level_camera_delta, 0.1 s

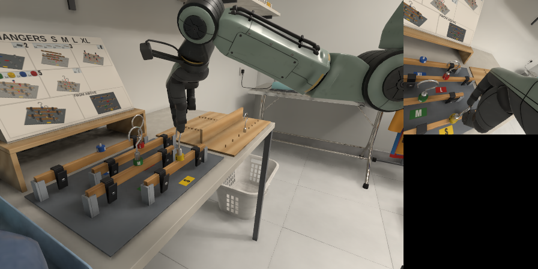R -56 177 545, -1 100 -1, -28 1 96, 7, tips 18 38 149, 21 75 150, 8 53 89, -13 48 80. Base. Camera 346, 1 36 93, 100 -2 0

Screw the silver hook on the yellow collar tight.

R500501500500523499498t502501500i499499500m500500500r500500500
